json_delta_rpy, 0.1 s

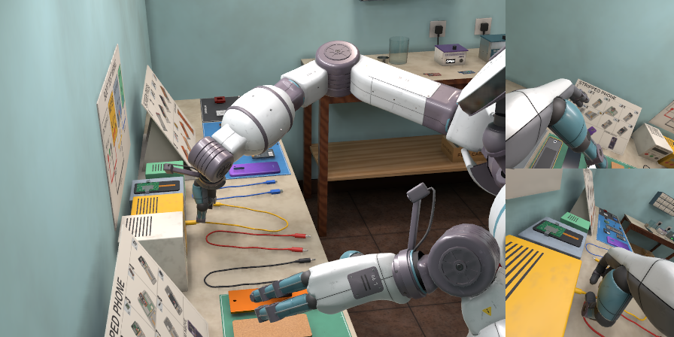R 846 -236 60, 13 2 -99, 8 -100 -1, 9, tips 24 38 133, 26 79 135, 9 54 93. L 531 411 322, 52 -63 -57, -77 -64 0, 119, tips 21 14 152, 30 -130 154, 6 -130 154. Base. Camera 466 1207 891, 15 -89 -42, -99 -15 -3

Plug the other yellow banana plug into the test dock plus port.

{"right": {"position": {"x": -7.2, "y": -19.3, "z": 4.4}, "rotation": {"roll": -0.1, "pitch": -0.4, "yaw": -0.9}, "grip": 0.10}}
